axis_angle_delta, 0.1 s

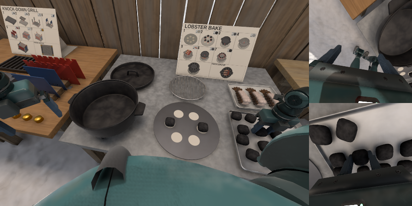R 259 -534 25, -1 1 -100, -39 -92 0, 43. L 392 266 208, 1 0 -100, 29 -96 1, 110. Base. Camera 105 -20 526, 64 -16 -75, -25 -97 0

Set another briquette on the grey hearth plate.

right position: 0.5 0.7 3.3; rotation: 0.00 0.00 1.00 1.0; gripper: 3.3
left position: 0.0 0.0 0.0
base: 0.0 0.0 0.0
